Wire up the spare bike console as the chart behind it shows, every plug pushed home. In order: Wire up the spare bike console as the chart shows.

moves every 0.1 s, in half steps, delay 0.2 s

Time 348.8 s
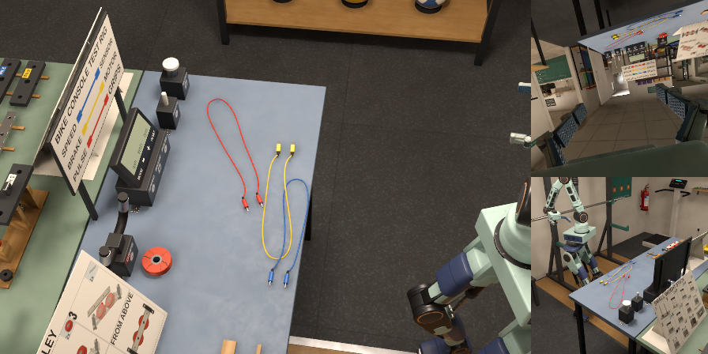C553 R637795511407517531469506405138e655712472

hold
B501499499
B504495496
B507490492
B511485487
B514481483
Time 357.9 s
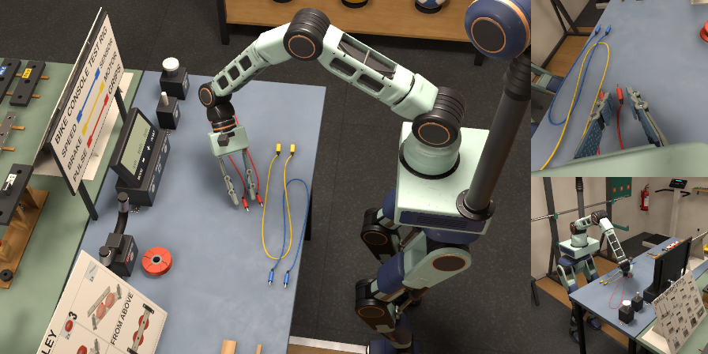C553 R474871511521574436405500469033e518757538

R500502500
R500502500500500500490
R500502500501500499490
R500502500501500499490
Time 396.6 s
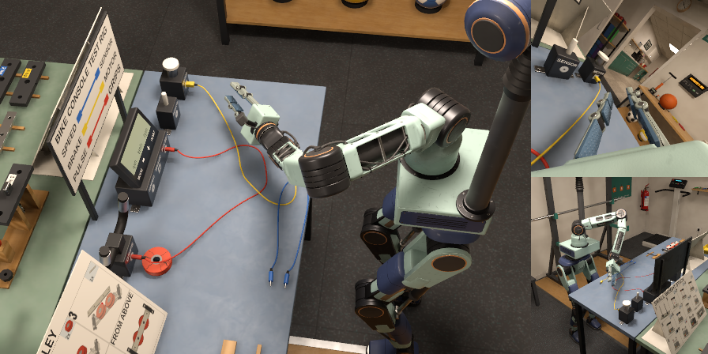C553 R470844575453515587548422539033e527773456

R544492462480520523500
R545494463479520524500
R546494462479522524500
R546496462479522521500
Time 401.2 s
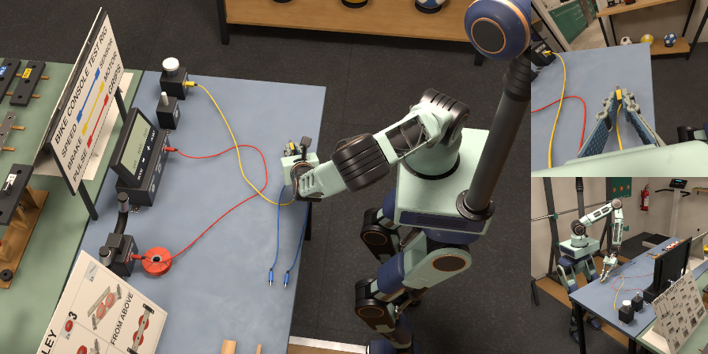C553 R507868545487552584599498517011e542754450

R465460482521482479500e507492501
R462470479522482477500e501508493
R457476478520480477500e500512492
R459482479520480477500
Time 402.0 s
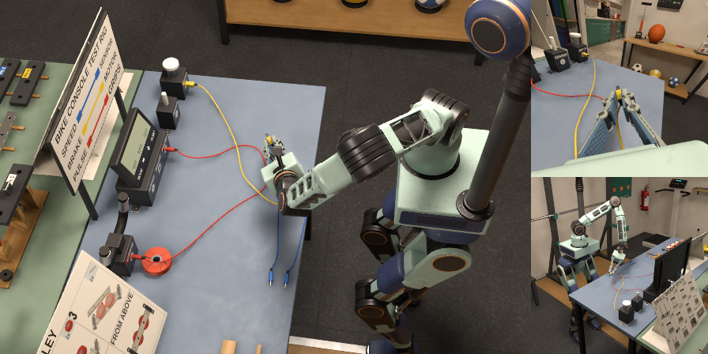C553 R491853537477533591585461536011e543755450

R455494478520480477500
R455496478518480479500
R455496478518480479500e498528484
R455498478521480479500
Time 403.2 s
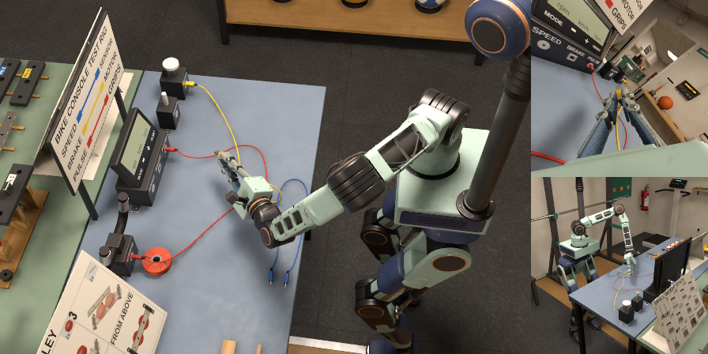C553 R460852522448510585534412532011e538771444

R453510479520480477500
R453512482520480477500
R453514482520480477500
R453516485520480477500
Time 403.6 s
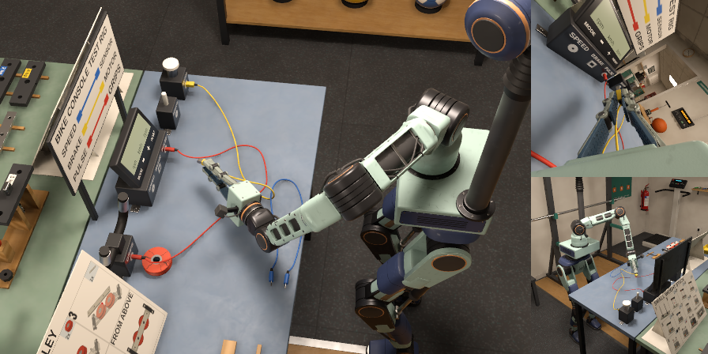C553 R450853518438507578514403521011e537776444

R452516486518480479500
R453520488515484482500
R455522489511488486500
R465518493507492490500
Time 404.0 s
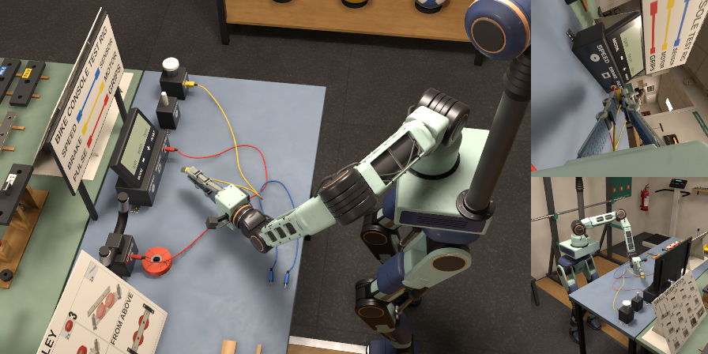C553 R439857514428507569496400506011e534781445

R479512499
hold
R499502499500498500500
hold
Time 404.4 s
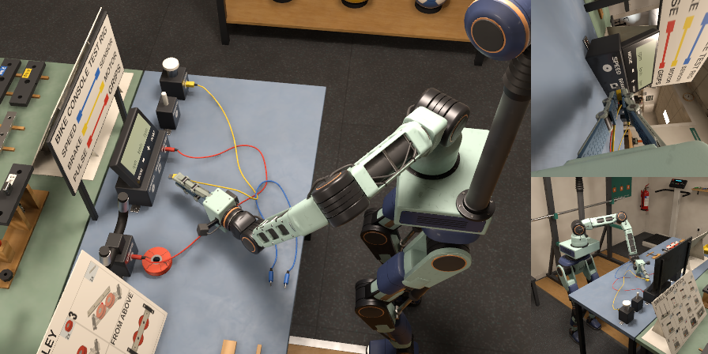C553 R433860513426508566490400502011e532784446

hold
R497504511
R493508524497500500500e493512504
R488514538
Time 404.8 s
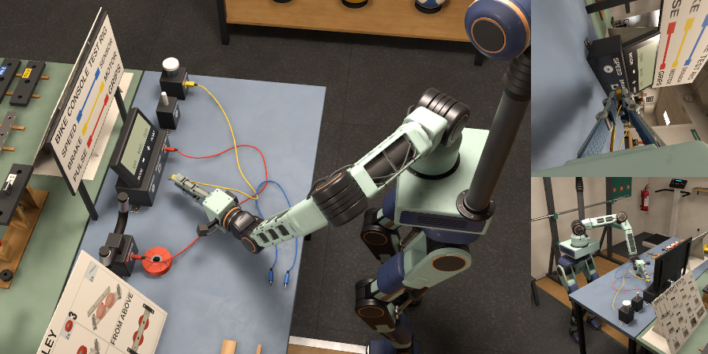C553 R432860513425508566490401501011e532784446

R483518545497500500500
R482516538
R483510526497498500500
R485502510
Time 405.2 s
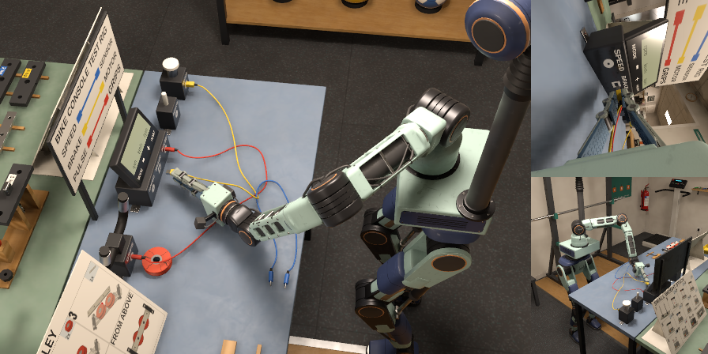C553 R429864522425510566490401503011e528789449

R483500506
R483500503
R484502502
R487500501
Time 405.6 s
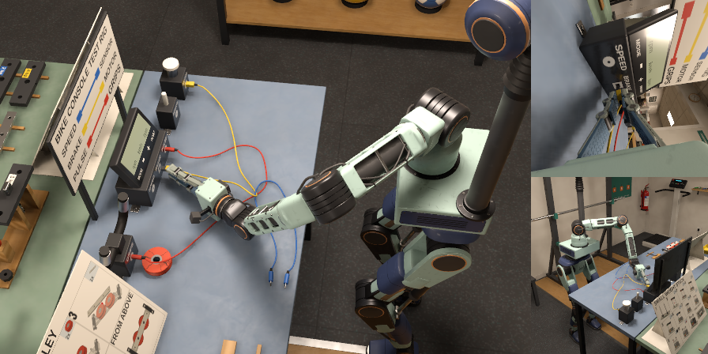C553 R426864524425510565490401504011e526789452

R490500501500500500500
hold
hold
hold
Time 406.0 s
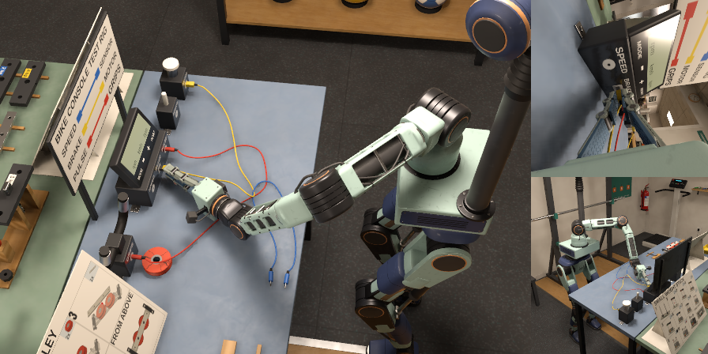C553 R424864524425510566490401504011e525790452

R489504503
R486508503500498503500
R484510502
R483512503
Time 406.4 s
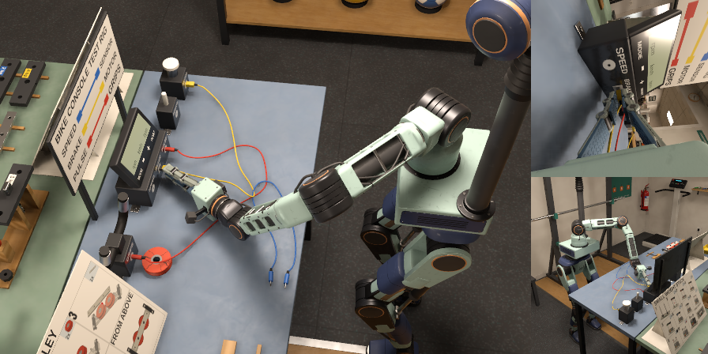C553 R424865524425509566491400504011e525791453

R483514503497498497500
R480514503499498499500
R477514503
R476512504
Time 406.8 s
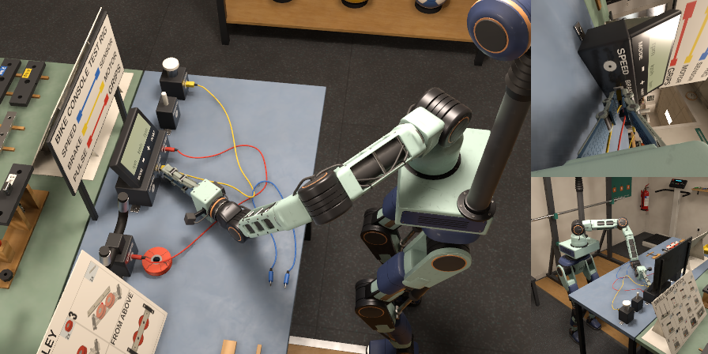C553 R423865524425506566494400503011e524794453

R475512506
R476512504
R475512503
hold
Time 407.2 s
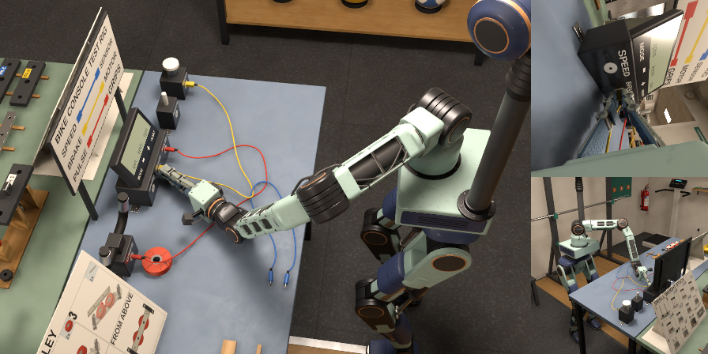C553 R422865525426506567494400502011e523795454

R475510503
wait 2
R482508502
R490506501
R497504500
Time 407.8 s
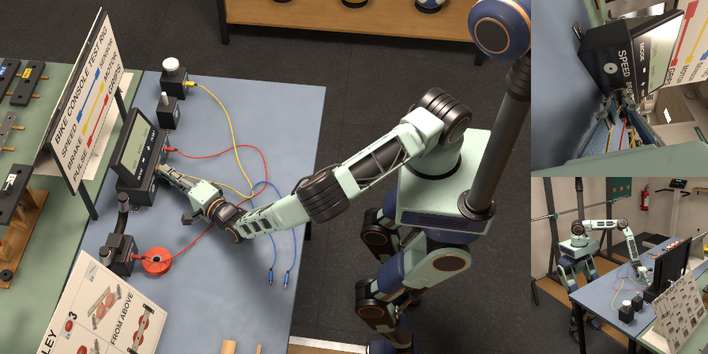C553 R422865525426506567494400503011e523794454

R503502500
R503500500
hold
hold
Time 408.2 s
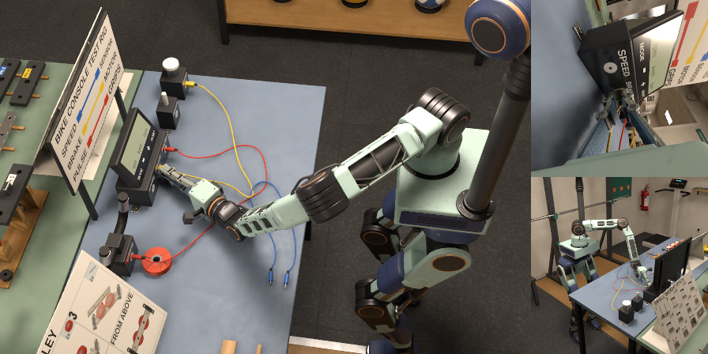C553 R422865525425507565493400503011e524793453

R501502499499500499521
hold
hold
hold
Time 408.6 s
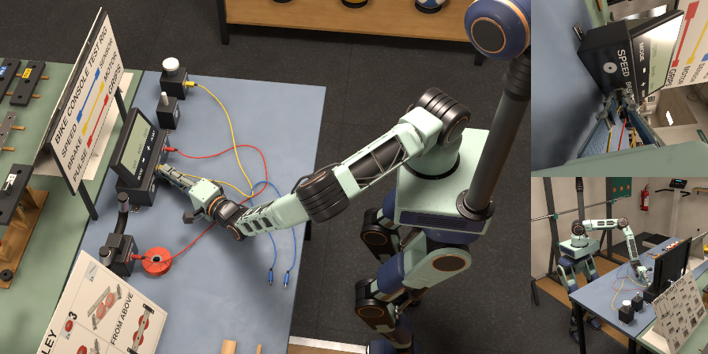C553 R422866525425508565492400504015e524792453

hold
hold
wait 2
R507498496
R515494487
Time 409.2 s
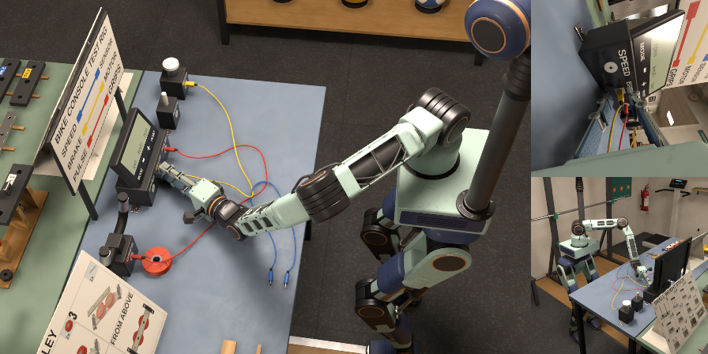C553 R422866525425509565492400504033e524792453

R525484477
R535470470499498499500
R541458464493494493500e541434470
R542450463486490489500
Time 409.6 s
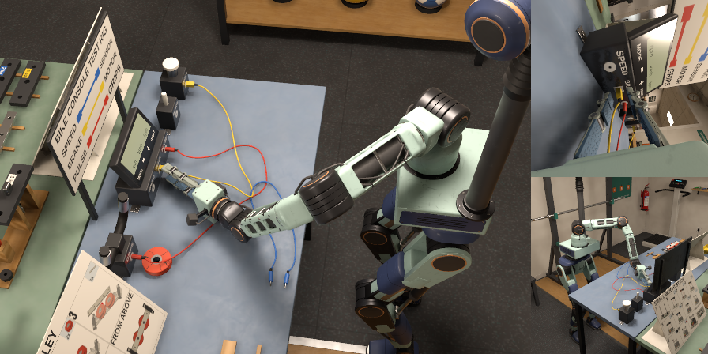C553 R426863521424509565492400504033e528787449

R545456463482486485500
R546468464479484482500
R546476464476484479500
R546482462476484479500
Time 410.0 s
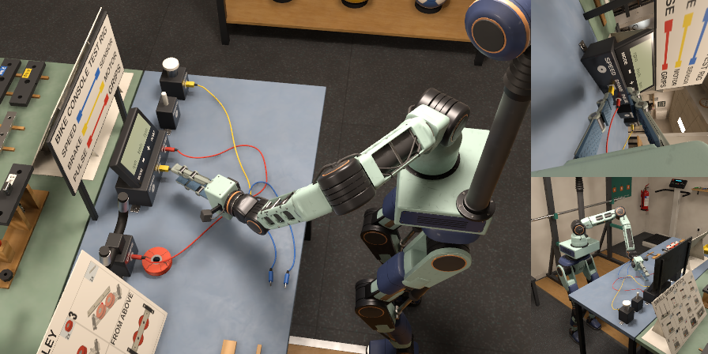C553 R436854513420523556481403514033e538765447

R548486460477482478500
R549488459477482478500
R548490460476482479500
R549494459476482479500
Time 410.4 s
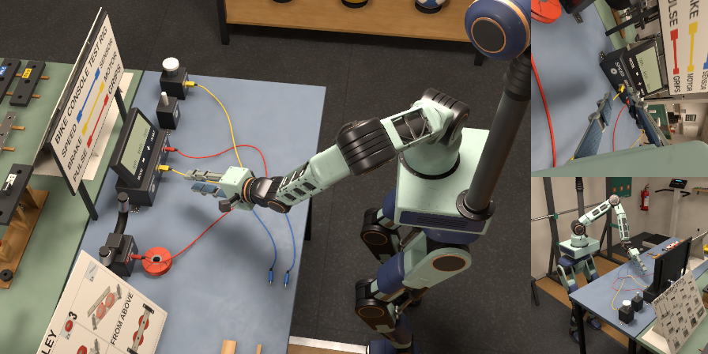C553 R447850504419545539463411526033e546742458

R549494459476482479500
R548496457476480479500
R549496456474480478500
R549498459476482479500
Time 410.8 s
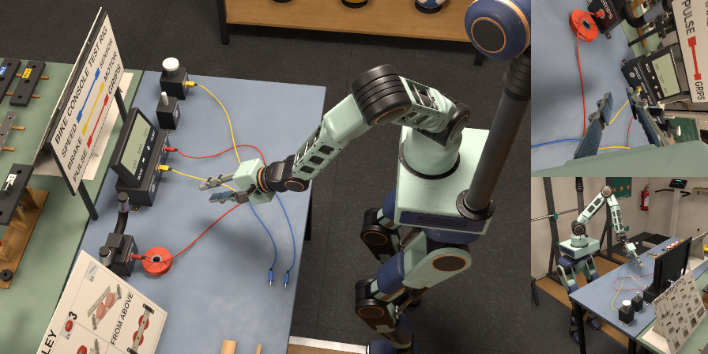C553 R458848495424562518446423535033e552726475

R551498457476482479500
R551500454474480478500
R549502456474480478500
R548502457473482479500
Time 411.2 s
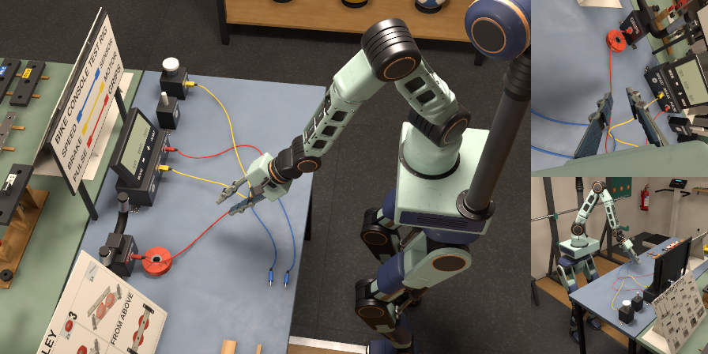C553 R470848486433574496430439539033e556717493

R548502457473482479500e502492586
R546502459476480479500e498500579
R546504456476480479500e486506585
R546506456474482480500e478514588
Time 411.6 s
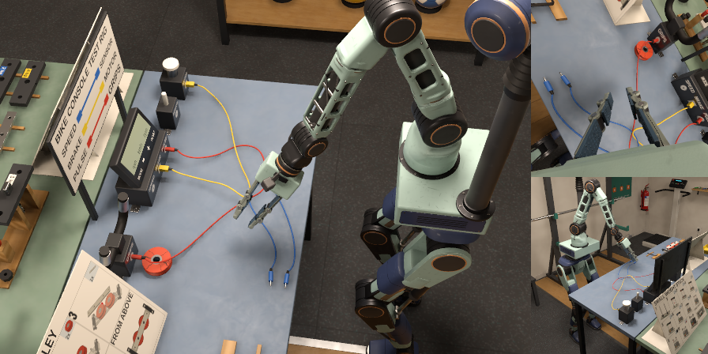C553 R481848477447581474417458537033e558715510

R546508456473482479500e471522586
R546510453473480479500
R544514456474482480500
R544518456474482480500
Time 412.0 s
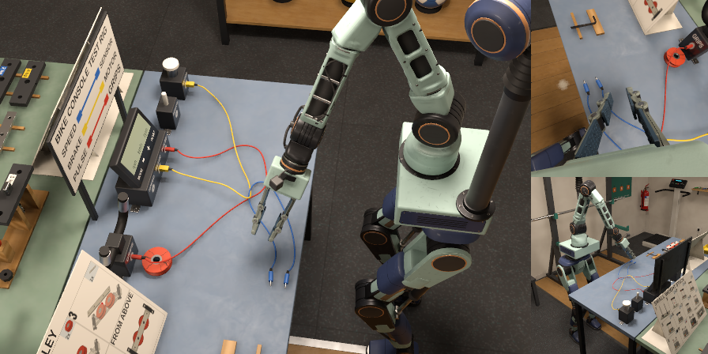C553 R491850468465582454407477530033e553719526

R541522459477482480500
R534528466483486483500
R524524473487492490500
R513518482493496496500
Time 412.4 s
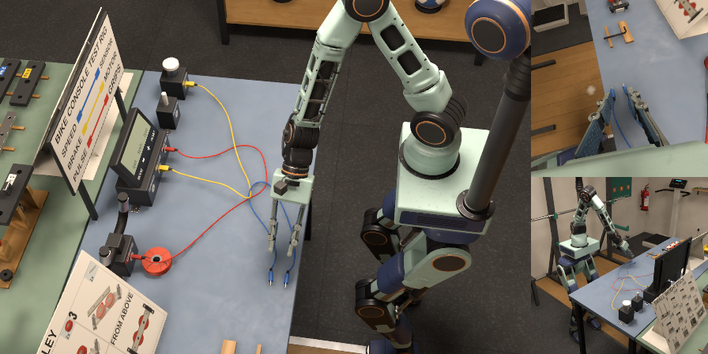C553 R501855459484576437402495520033e542727532

R506510491
hold
hold
hold
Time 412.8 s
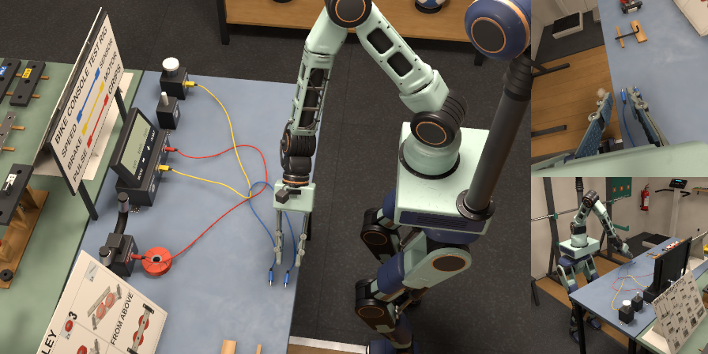C553 R503859456488574434401499517033e539730534

hold
R497514500499500499492
R493528499
R491542497e463546526
R493548493e461554531
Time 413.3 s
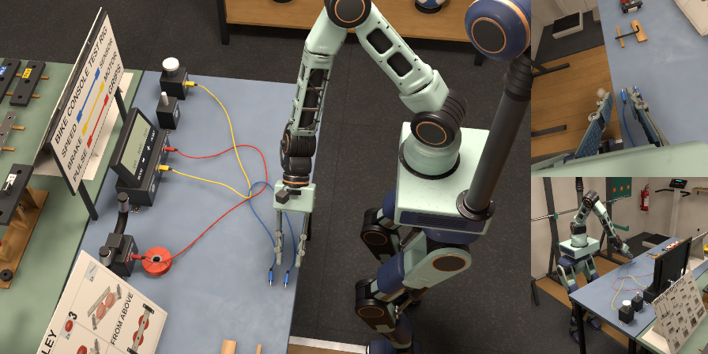C553 R503861456489574433401500517026e536733536

R494538489e466548526
R497526486e476534516
R499514487e484520507
R500508492e492510503
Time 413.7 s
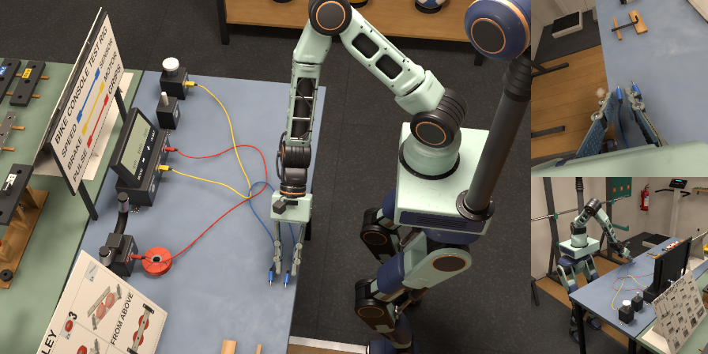C553 R501870454489573433401500517025e528744541

Re497504500
hold
hold
R500500500500500500476
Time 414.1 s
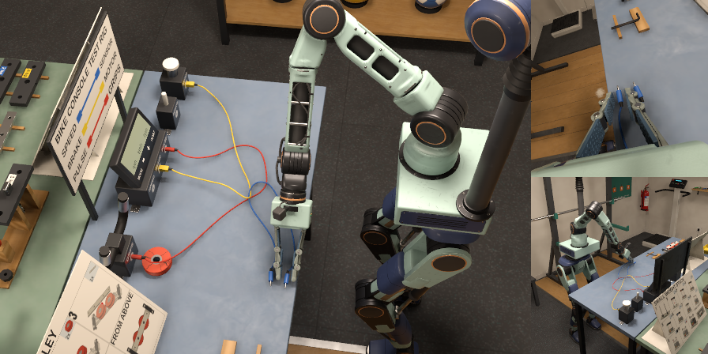C553 R501871452489574433401500517025e527745541

hold
hold
hold
hold
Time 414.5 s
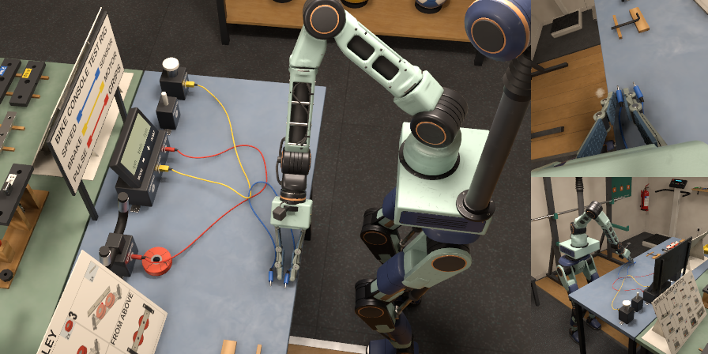C553 R501871452489574433401500517011e527745541

hold
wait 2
R496486507500502500500
R490472518500504500500
R482460535500512500500
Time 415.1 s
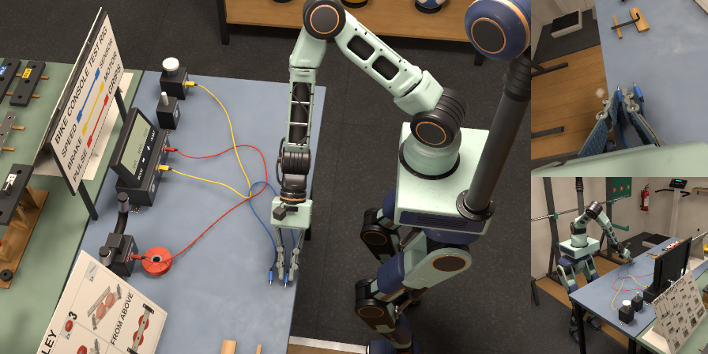C553 R501871453489574433401500517011e528744541

R472452554500520500500
R467454571500528500500
R459462581501534499500
R455472585499536499500
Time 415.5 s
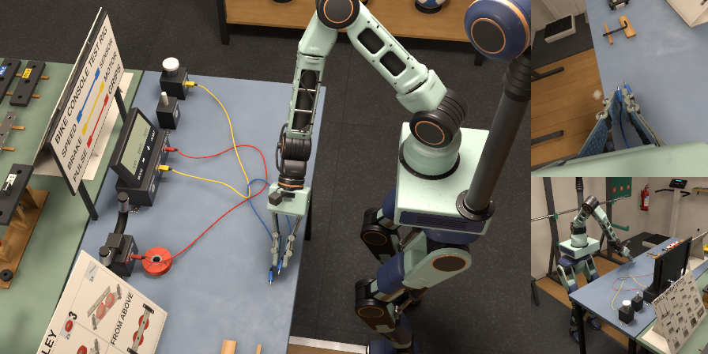C553 R496860464478574436405500532011e539733542

R455478588500538500500
R455480588500536500500
R455482588500536500500
R451486589500538500500
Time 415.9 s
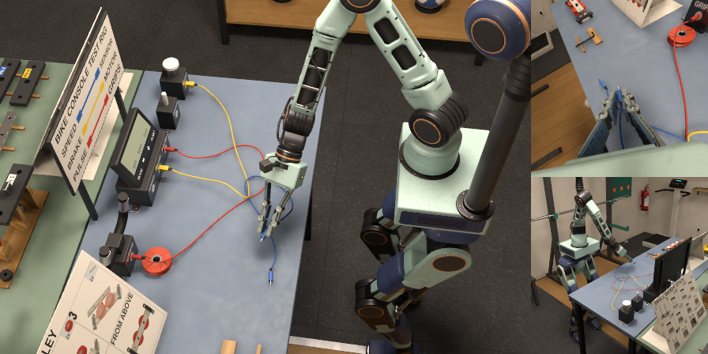C553 R488855481464574443416500554011e549727544

R452488591503538500500
R452488591503538500500
R454490589500538500500
R452490588500538500500
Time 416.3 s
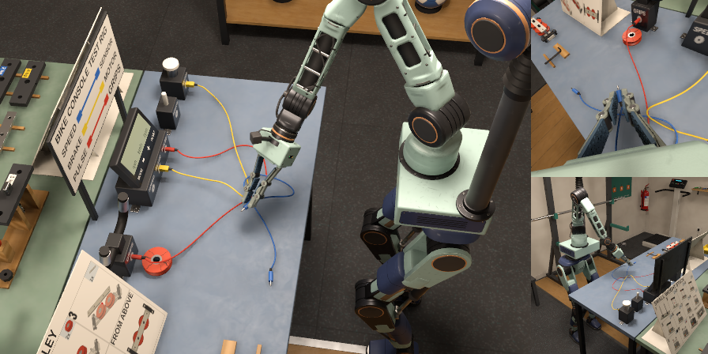C553 R478852501450574455434500575011e555724545

R450490591503538500500
R451492589503538500500
R451494592500538500500
R451496589500538500500
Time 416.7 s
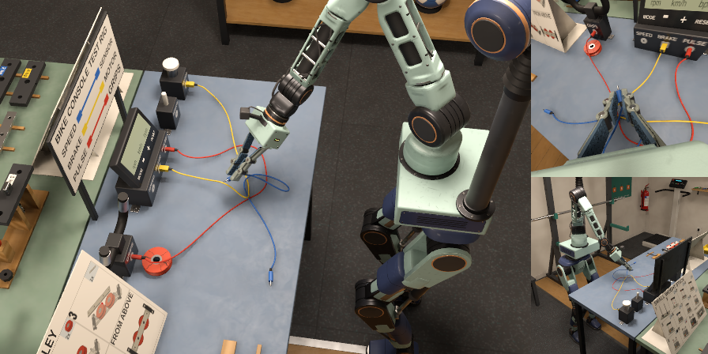C553 R466849523438574473461500592011e555724545

R451496589503538500500
R450494588503538500500
R450496585501536499500
R450498582501534499500
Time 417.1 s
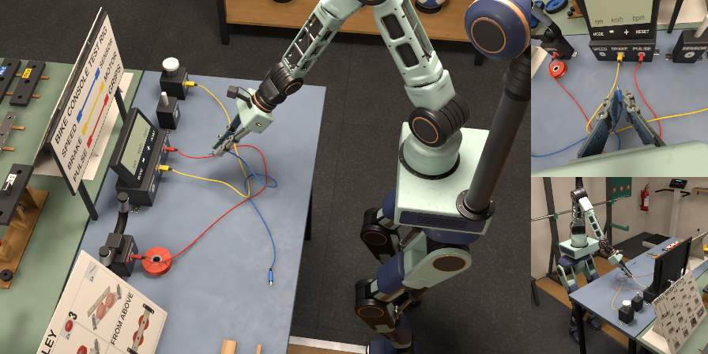C553 R456848541433574489485501599011e552725544

R448498578503532500500
R447498568503526500500
R451500553501518501500
R465500533
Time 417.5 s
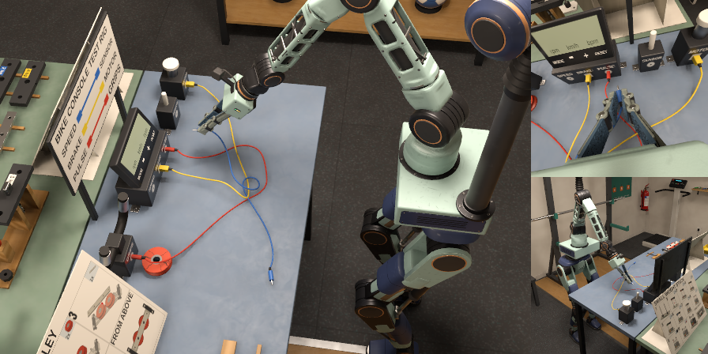C553 R445848559433574506510501600011e545729542

R480498517
R490498507
R496500501500502500500
hold
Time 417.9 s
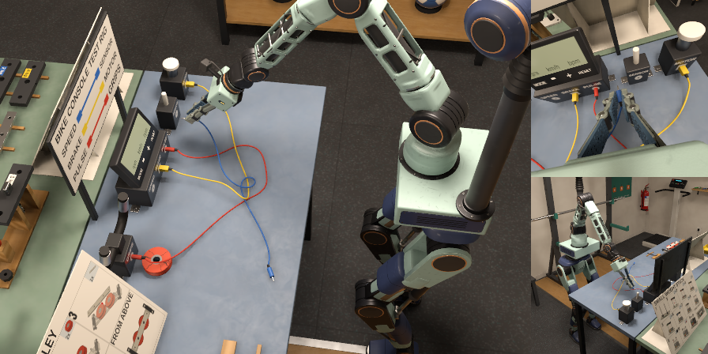C553 R439847565433574510515500599011e542732544

hold
hold
R500508508
R499520521
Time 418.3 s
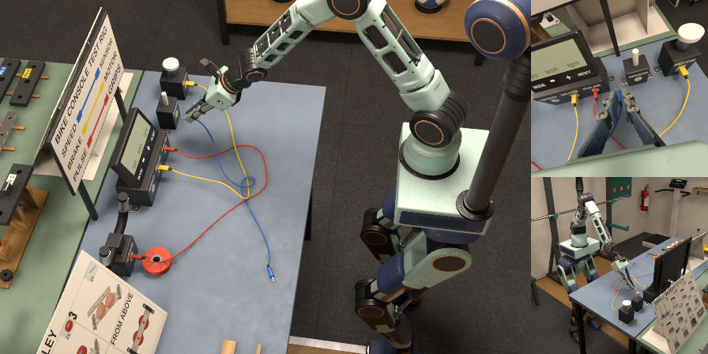C553 R438847565433574511516501599011e542731543

R497532534500498500500
R496538544
R496540547
R495538542501500501500
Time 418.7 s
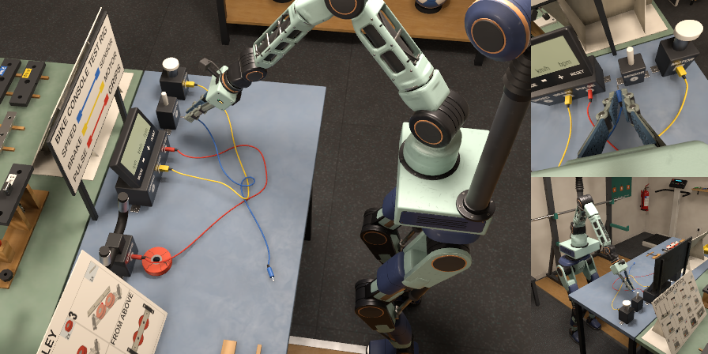C553 R438853571434574510516500599011e540737550

R492528534
R489518523
R487508513
R483502506
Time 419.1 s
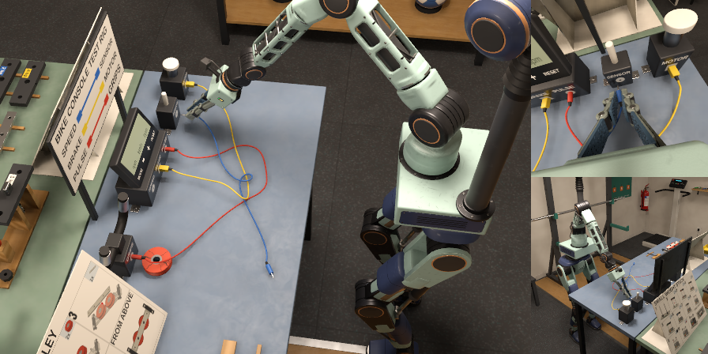C553 R436860579433574511515500599011e538743557

R483500503
R483500503
R486500500
R490500501
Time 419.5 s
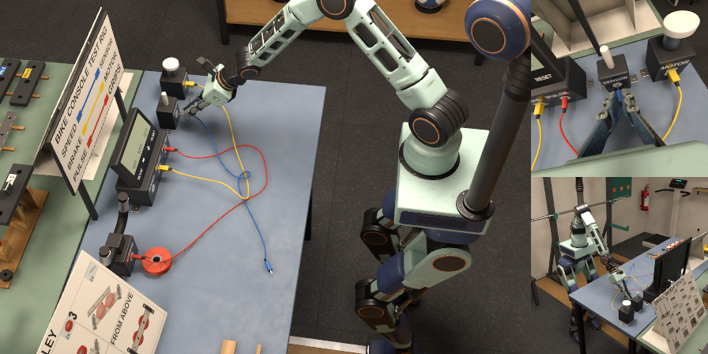C553 R433860581433574511516500599011e537746558

hold
R493500501
hold
hold
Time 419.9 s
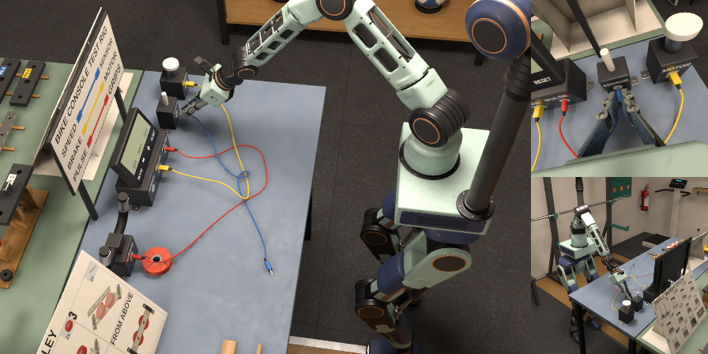C553 R432861581434574511516500599011e537747559

hold
R497498500
R493498501
R487496501
R484496502
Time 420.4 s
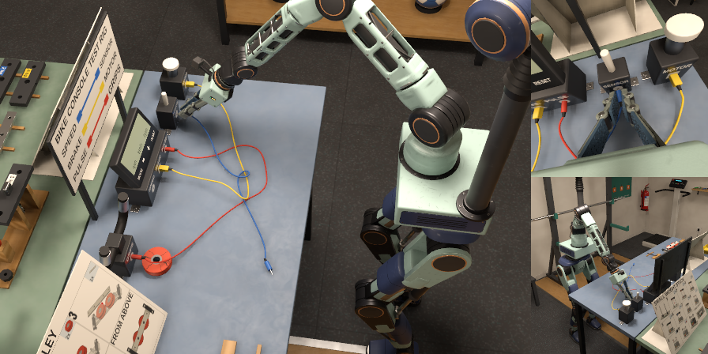C553 R432861581434574511516500599011e537747559

R480496503
R477496503
R475494503
R473494504
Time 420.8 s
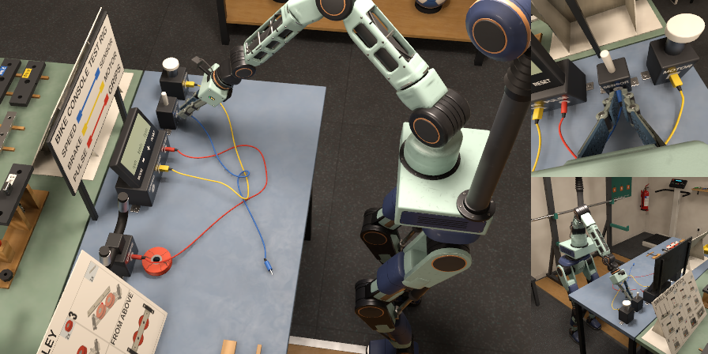C553 R431861581435575511516500599011e537748560

R470494504
hold
hold
R486494503
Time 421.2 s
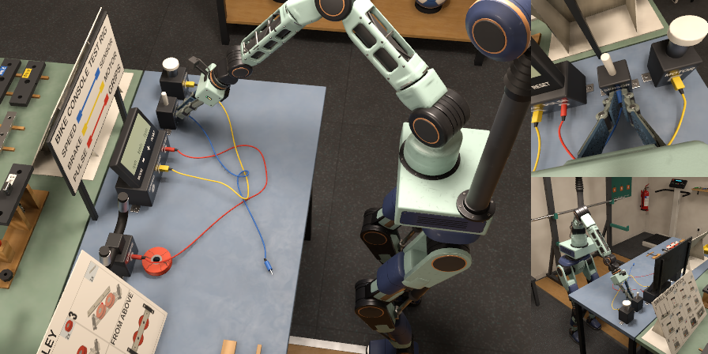C553 R429861581435576511516500599011e537749561

R493496501
R499498501
R503498500
R506498500
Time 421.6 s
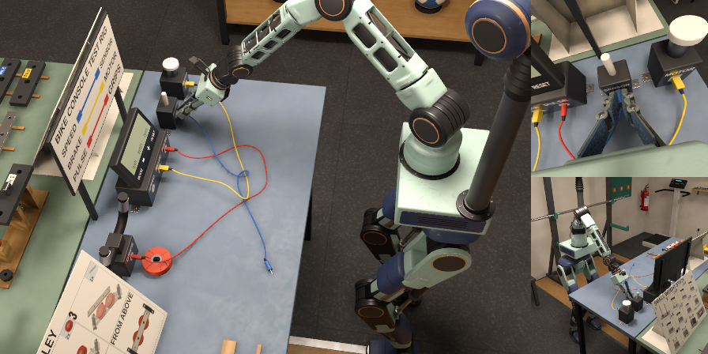C553 R429861581434574511516500599011e536748559

hold
hold
R500498500500500500500
hold
